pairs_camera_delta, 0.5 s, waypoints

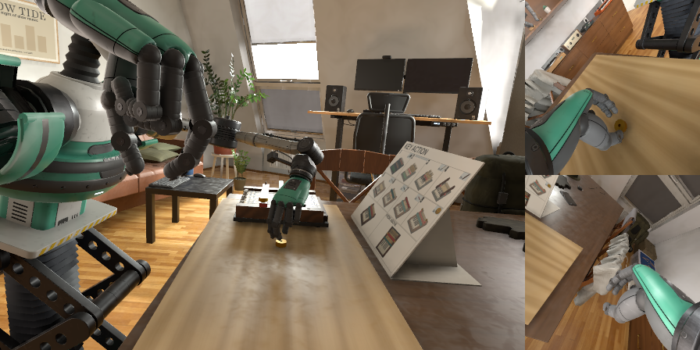R -90 -13 293, -5 98 20, 99 7 -13, 22, tips 15 28 124, 24 65 125, 6 65 125, -10 40 66, -22 39 59. L 45 139 851, -8 98 17, 49 -11 86, 34, tips 15 -23 124, 24 -71 125, 6 -71 125, -10 -40 66, -22 -39 59. Base. Camera 352, 5 -98 -20

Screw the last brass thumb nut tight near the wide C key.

R: position x=+1 y=-2 z=+0 rotation rx=+0.1 ry=+0.1 rz=-0.4 grip=+1 thumb thumb_x=+0 thumb_y=+0 thumb_z=+0 index index_x=+0 index_y=+0 index_z=+0 ring ring_x=+0 ring_y=+0 ring_z=+0 little little_x=+0 little_y=+0 little_z=+0 | L: position x=+2 y=+25 z=+4 rotation rx=+0.0 ry=+0.0 rz=-0.1 grip=+1 thumb thumb_x=+0 thumb_y=+0 thumb_z=+0 index index_x=+0 index_y=+0 index_z=+0 middle middle_x=+0 middle_y=+0 middle_z=+0 ring ring_x=+0 ring_y=+0 ring_z=+0 little little_x=+1 little_y=+0 little_z=+0 | base forward=+0 left=+0 turn_left=+0.1
